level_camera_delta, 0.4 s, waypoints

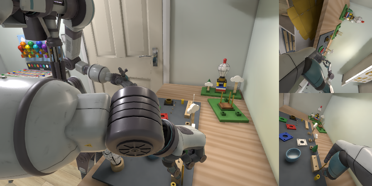R 90 337 268, 7 100 4, 87 -8 48, 8, tips 21 38 153, 23 78 155, 9 54 93. L -96 269 869, 10 -62 -77, -60 -66 45, 119, tips 21 14 152, 30 -130 154, 6 -130 154. Base. Camera 415, -3 40 92, 100 7 0

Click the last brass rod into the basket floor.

R500500500499499499494t500504500i501495500m500500500 L500500500t500500500 B500500500
